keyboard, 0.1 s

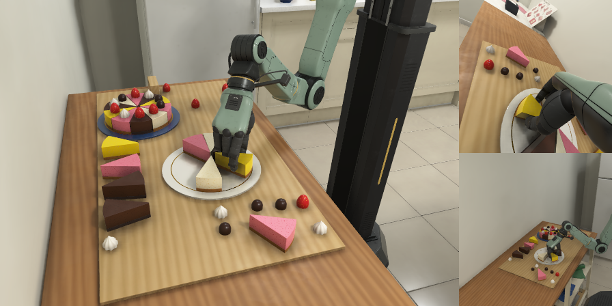R 25 523 778, 0 100 0, -34 0 -94, 19, tips 20 30 149, 20 83 150, 8 53 80, -13 50 71. Base. Camera 579, 1 55 84, 100 -1 0

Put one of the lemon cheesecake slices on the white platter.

> f1 x15
